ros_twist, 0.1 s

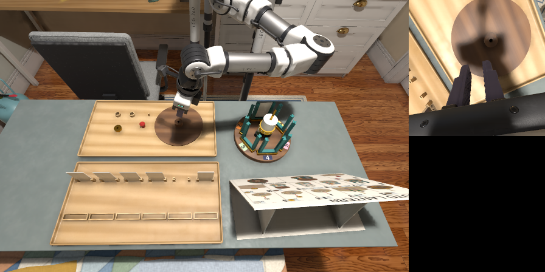R 622 -60 957, -1 -24 -97, -100 0 1, 18. Base. Camera 1018 111 1509, -50 -11 -86, -25 97 2

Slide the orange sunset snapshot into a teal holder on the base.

twist: {linear: {x: 0.189, y: -0.182, z: -0.003}, angular: {x: -0.01, y: 0.03, z: 0.18}}
gripper: {position: 0.018}
cmd_vel: {linear: {x: 0.000, y: 0.000}, angular: {z: 0.00}}
